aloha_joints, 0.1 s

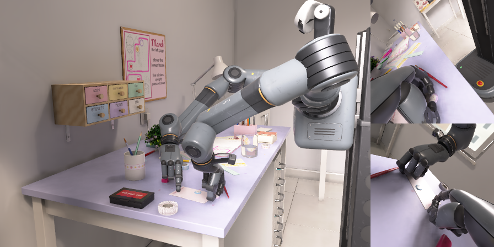R joints 102 9 -126 61 16 41 78, 497 233 1, -5 14 -99, -30 94 15, 0, tips 35 77 95, 30 110 120, 6 40 65, -13 38 59. L joints 95 113 -118 133 130 -50 -81, 349 296 -2, 0 1 -100, 2 100 1, 6, tips 17 -30 107, 25 -61 108, 6 -44 74, -13 -40 66. Torso joints 495. Base. Camera 155 1147 376, 31 -94 -17, -95 -31 -2
[1.661, 1.969, -2.059, 2.320, 2.262, -0.865, -1.408, 0.06, 0.017, -0.030, 0.107, 0.025, -0.061, 0.108, 0.006, -0.044, 0.074, -0.013, -0.040, 0.066, 1.782, 0.150, -2.191, 1.065, 0.288, 0.716, 1.357, 0.00, 0.035, 0.077, 0.095, 0.030, 0.110, 0.120, 0.006, 0.040, 0.065, -0.013, 0.038, 0.059, 0.495, 0.000, 0.000, 0.000]

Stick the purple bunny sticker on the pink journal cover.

[1.660, 1.966, -2.061, 2.315, 2.264, -0.863, -1.412, 0.03, 0.017, -0.032, 0.106, 0.025, -0.058, 0.107, 0.006, -0.044, 0.072, -0.013, -0.040, 0.064, 1.786, 0.138, -2.203, 1.056, 0.284, 0.716, 1.366, 0.00, 0.035, 0.077, 0.095, 0.029, 0.105, 0.122, 0.006, 0.040, 0.065, -0.013, 0.038, 0.059, 0.495, 0.000, 0.000, 0.000]
